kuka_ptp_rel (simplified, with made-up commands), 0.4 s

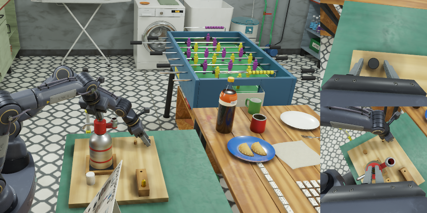R joints -33 23 0 77 -1 66 146, 477 36 280, 20 44 -88, 91 -41 0, 8. L joints 6 49 16 72 -53 37 -148, 704 205 43, 54 0 -84, 0 -100 0, 60. Torso joints 404. Base. Camera 499 -1351 1041, 15 88 -46, 99 -14 5

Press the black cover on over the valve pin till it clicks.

R: GRIP(38.9)
L: PTP_REL {A1 0.06, A2 0.06, A3 0.09, A4 -0.12, A5 0.10, A6 0.10, A7 -0.14}
L: GRIP(0.0)
